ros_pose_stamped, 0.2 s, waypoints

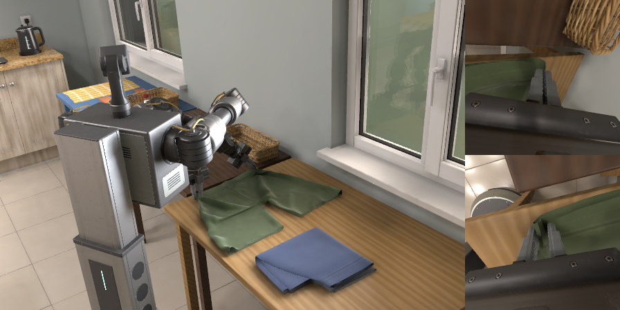R 412 2 775, 1 0 -100, 88 -47 1, 19. L 694 -117 807, 60 -31 -74, 65 -35 67, 3. Base. Camera -1107 -1103 1836, 77 47 -43, 48 -87 -8
right_pose: {position: {x: 0.4119, y: 0.0016, z: 0.7751}, orientation: {x: 0.856, y: 0.517, z: 0.002, w: 0.003}}
right_gripper: {position: 0.0188}
left_pose: {position: {x: 0.6938, y: -0.1175, z: 0.8066}, orientation: {x: 0.799, y: 0.481, z: 0.187, w: 0.308}}
left_gripper: {position: 0.0031}
base: {forward: 0.0000, left: 0.0000, turn_left: 0.000}

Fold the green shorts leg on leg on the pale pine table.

right_pose: {position: {x: 0.4173, y: -0.0016, z: 0.7730}, orientation: {x: 0.856, y: 0.517, z: 0.000, w: -0.002}}
right_gripper: {position: 0.0098}
left_pose: {position: {x: 0.6939, y: -0.1176, z: 0.8063}, orientation: {x: 0.799, y: 0.481, z: 0.187, w: 0.309}}
left_gripper: {position: 0.0000}
